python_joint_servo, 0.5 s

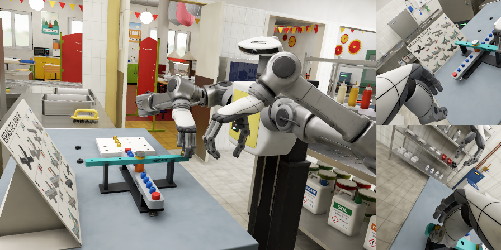R joints 76 23 -57 123 70 -76 29, 451 164 118, 0 0 -100, 15 99 0, 27, tips 15 26 135, 25 70 135, 7 69 135, -11 44 72. L joints 1 85 33 131 92 -85 26, 470 450 219, -1 0 -100, -97 26 1, 36, tips 14 -24 134, 25 -77 135, 7 -77 135, -11 -77 131. Torso joints 649. Base. Camera 840 1064 440, -38 -90 -23, -92 37 9
right.servo_j([1.332, 0.400, -0.994, 2.145, 1.217, -1.318, 0.510])
right.gripper.move(0.027)
right.move_thumb(0.015, 0.026, 0.135)
right.move_index(0.025, 0.070, 0.135)
right.move_middle(0.007, 0.069, 0.135)
right.move_ring(-0.011, 0.044, 0.072)
left.servo_j([0.023, 1.488, 0.570, 2.283, 1.611, -1.491, 0.457])
left.gripper.move(0.036)
left.move_thumb(0.014, -0.024, 0.134)
left.move_index(0.025, -0.077, 0.135)
left.move_middle(0.007, -0.077, 0.135)
left.move_ring(-0.011, -0.077, 0.131)
torso.move(0.649)
base.move(0.000, 0.000, 0.000)

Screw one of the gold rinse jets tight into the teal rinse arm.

right.servo_j([1.305, 0.469, -0.967, 2.157, 1.268, -1.305, 0.436])
right.gripper.move(0.022)
right.move_thumb(0.016, 0.032, 0.134)
right.move_index(0.025, 0.069, 0.135)
left.servo_j([0.034, 1.499, 0.546, 2.276, 1.608, -1.479, 0.457])
left.gripper.move(0.037)
left.move_thumb(0.014, -0.024, 0.133)
left.move_middle(0.007, -0.076, 0.135)
left.move_ring(-0.011, -0.077, 0.132)
base.move(-0.001, 0.000, 0.002)
